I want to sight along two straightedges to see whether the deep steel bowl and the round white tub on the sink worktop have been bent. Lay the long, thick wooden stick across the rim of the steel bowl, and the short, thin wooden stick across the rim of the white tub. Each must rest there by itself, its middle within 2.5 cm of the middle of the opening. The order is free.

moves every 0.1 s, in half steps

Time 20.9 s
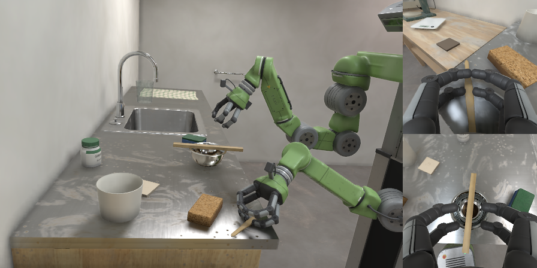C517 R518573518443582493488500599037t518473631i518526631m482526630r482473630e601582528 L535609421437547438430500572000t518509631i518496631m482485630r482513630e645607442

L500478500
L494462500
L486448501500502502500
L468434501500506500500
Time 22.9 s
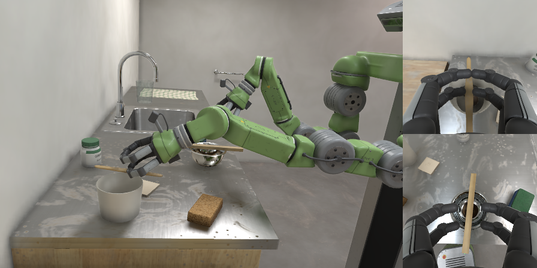C517 R518573518443582493488500599037t518473631i518526631m482526630r482473630e601582528 L453579427412547491490501600000t518509630i518496630m482485630r482513630e585561435

L470498502502512502500
L490500501
L500500500
hold
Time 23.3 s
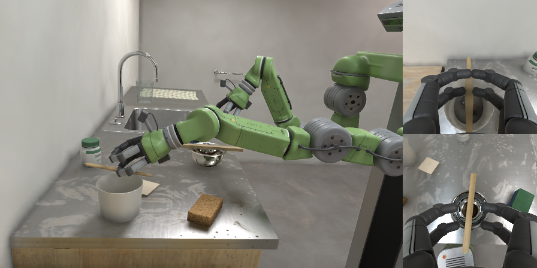C517 R518573518443582493488500599037t518473631i518526631m482526630r482473630e601582528 L449579427412547496496500600000t518509630i518496630m482485630r482513630e582555434

hold
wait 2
L506498500
L508498501
hold
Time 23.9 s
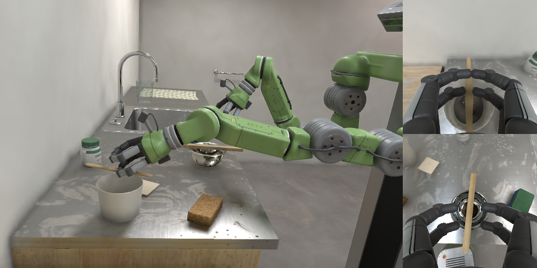C517 R518573518443582493488500599037t518473631i518526631m482526630r482473630e601582528 L449579427412547496496500600000t518509630i518496630m482485630r482513630e582556434

hold
hold
L504510498
L504522498
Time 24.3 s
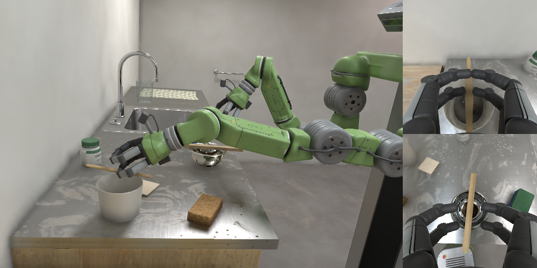C517 R518573518443582493488500599037t518473631i518526631m482526630r482473630e601582528 L449581427412547496496500600000t518509630i518496630m482485630r482513630e582556434

L504532498
L504530500
L506528500
L506518500i500503499
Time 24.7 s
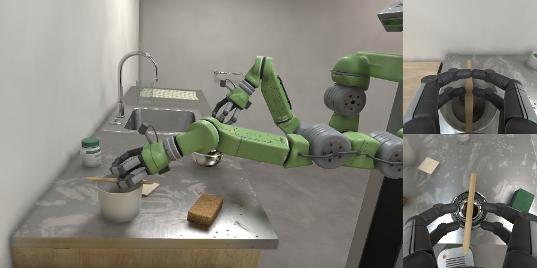C517 R518573518443582493488500599037t518473631i518526631m482526630r482473630e601582528 L449587427412547496496500600000t518509630i518496630m482485630r482513630e582559434

hold
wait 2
Li500502498
L504498498t500503500i500496500m500499500r500501500
Lt500512501i500485501m500494500r500508501
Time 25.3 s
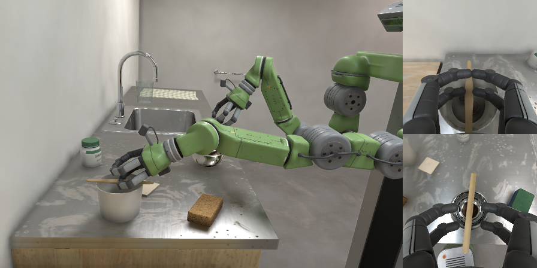C517 R518573518443582493488500599037t518473631i518526631m482526630r482473630e601582528 L449587427412547496496500600000t518509630i518495630m482485630r482513630e582560434

Lt500516501i500479501m500490501r500512501
Lt500514500i500482500m500490500r500511500
Lt500507500m500494500r500507500
L504496500
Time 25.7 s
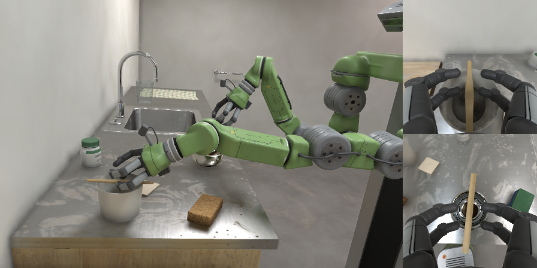C517 R518573518443582493488500599037t518473631i518526631m482526630r482473630e601582528 L449587427412547496496500600034t518525631i518476631m482476631r482524630e582560433

L504494500
L504488500t500499500i500501500
L506480500i500501500
L508464501
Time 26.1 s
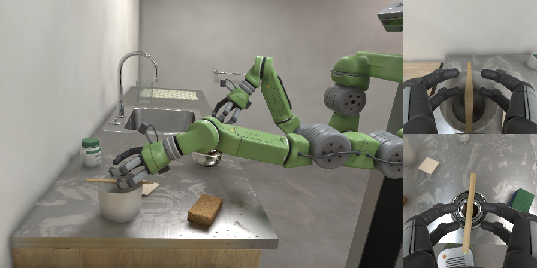C517 R518573518443582493488500599037t518473631i518526631m482526630r482473630e601582528 L449586427412547496496500600035t518525631i518475630m482475631r482525631e582559434

L512452499
L526434500
L542428501
L558426503
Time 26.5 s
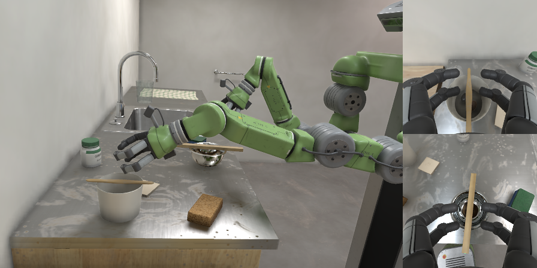C517 R518573518443582493488500599037t518473631i518526631m482526630r482473630e601582529 L453574428412547496496500600034t518525631i518475630m482475631r482525631e585559434

L568430501
L568444501
L558456503
L540472501
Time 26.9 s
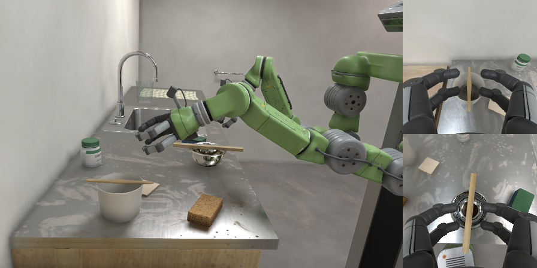C517 R518573518443582493488500599037t518473631i518526631m482526630r482473630e601582529 L466562428411546496496500600034t518525631i518475630m482475631r482525631e593563434

L526482500
L514492499
hold
L504498500
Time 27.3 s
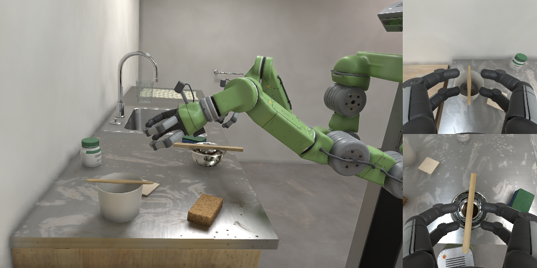C517 R518573518443582493488500599037t518473631i518526631m482526630r482473630e601582528 L469560428412547496496500600034t518525631i518475630m482475631r482525631e595563434

hold
hold
hold
hold
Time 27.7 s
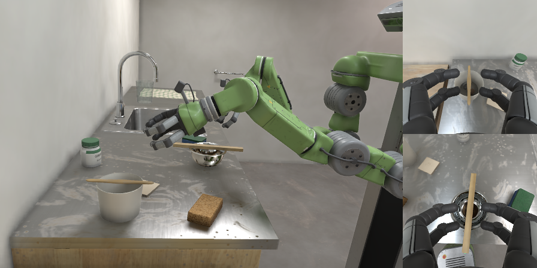C517 R518573518443582493488500599037t518473631i518526631m482526630r482473630e601582528 L469560428412547496496500600034t518525631i518475630m482475631r482525631e595563434

hold
hold
hold
hold
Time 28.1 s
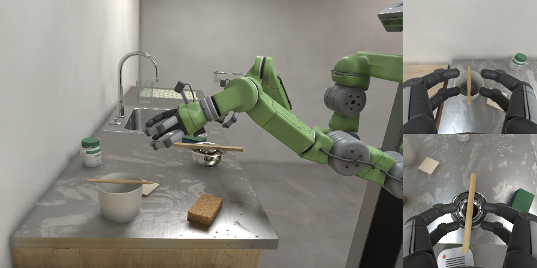C517 R518573518443582493488500599037t518473631i518526631m482526630r482473630e601582528 L469560428412547496496500600034t518525631i518475630m482475631r482525631e595563434

done
